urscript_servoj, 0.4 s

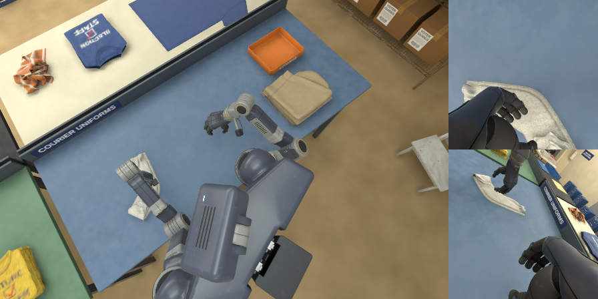R joints 106 55 -71 118 86 -90 -33, 332 -346 973, 0 0 -100, 79 61 0, 44, tips 15 17 124, 21 76 125, 4 76 125, -13 77 122, -28 79 109. L joints -36 43 20 73 -16 -112 -61, 477 57 874, -12 60 -79, -21 77 61, 44, tips 14 -17 125, 21 -77 126, 4 -77 126, -12 -77 121, -27 -79 110. Torso joints 581. Base. Camera 44 10 2016, 19 -27 -94, -83 -55 -1
servoj([1.8538, 0.9541, -1.2430, 2.0568, 1.4958, -1.5689, -0.5761]) # right
rq_move(139) # right
set_thumb([0.015, 0.017, 0.124]) # right
set_index([0.021, 0.076, 0.125]) # right
set_middle([0.004, 0.076, 0.125]) # right
set_ring([-0.013, 0.077, 0.122]) # right
set_little([-0.028, 0.079, 0.109]) # right
servoj([-0.6278, 0.7562, 0.3451, 1.2705, -0.2812, -1.9553, -1.0696]) # left
rq_move(137) # left
set_thumb([0.014, -0.017, 0.125]) # left
set_index([0.021, -0.077, 0.126]) # left
set_middle([0.004, -0.077, 0.126]) # left
set_ring([-0.012, -0.077, 0.121]) # left
set_little([-0.027, -0.079, 0.110]) # left
set_torso([0.581])
set_base([0.000, 0.000, 0.0000])

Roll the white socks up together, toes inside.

rq_move(138) # right
set_ring([-0.012, 0.077, 0.122]) # right
set_little([-0.028, 0.078, 0.109]) # right
servoj([-0.6005, 0.6560, 0.4828, 1.5081, -0.0929, -1.9334, -1.0947]) # left
rq_move(112) # left
set_thumb([0.015, -0.011, 0.125]) # left
set_index([0.021, -0.082, 0.126]) # left
set_middle([0.004, -0.082, 0.126]) # left
set_ring([-0.012, -0.083, 0.122]) # left
set_little([-0.027, -0.084, 0.110]) # left
set_base([0.000, 0.000, 0.0002])
